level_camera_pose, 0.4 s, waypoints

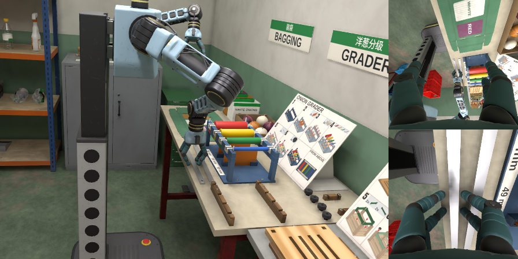R 52 605 1266, 0 100 0, 98 0 22, 26, tips 19 -22 131, 19 21 131, -19 22 131, -19 -21 131. L 11 260 1730, 0 92 -39, 100 0 -1, 112, tips 19 66 131, 19 -66 131, -19 -66 131, -19 66 131. Base. Camera 620, 3 35 94, 100 -10 0
R513651567500600500598500522026t500500500i500500500m500500500r500500500 L503565683500592461600500499112t500500500i500500500m500500500r500500500 B500500500

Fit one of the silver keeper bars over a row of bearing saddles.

R513651567500600500598500522016t500505500i500495500m500494500r500505500
